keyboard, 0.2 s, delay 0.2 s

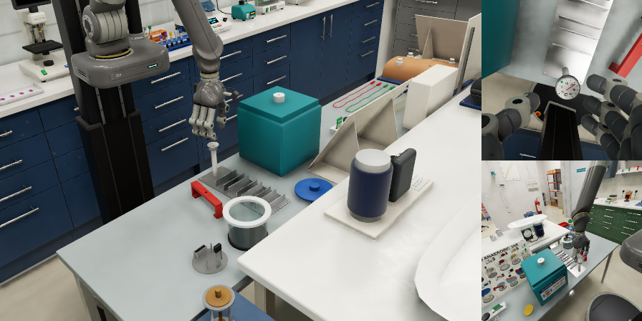R -120 682 1347, 0 100 0, -53 -1 -85, 58, tips 0 -41 176, 30 40 178, 0 40 178, -30 40 178. Camera 868, -2 52 86, 100 4 0

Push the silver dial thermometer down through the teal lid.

-
